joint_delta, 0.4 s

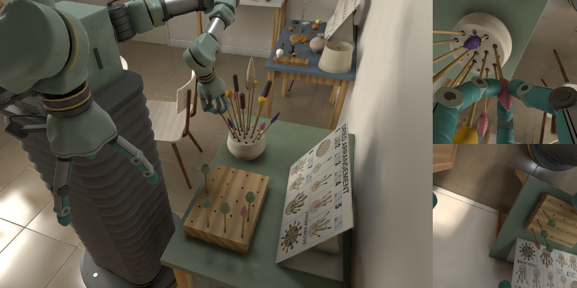R joints 118 53 -92 107 -115 131 99, 431 -282 498, 0 0 -100, 0 100 0, 142, tips 0 -82 147, 71 41 147, -71 41 147. L joints 105 48 -123 138 -138 103 -67, 358 286 263, 9 30 -95, -56 -77 -29, 11, tips 0 13 146, 11 -6 146, -12 -7 146. Torso joints 481. Base. Camera 761 -485 862, -36 66 -66, 89 45 -4

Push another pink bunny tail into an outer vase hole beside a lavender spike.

L456508476474454469505489t500489494i486507492m514509492
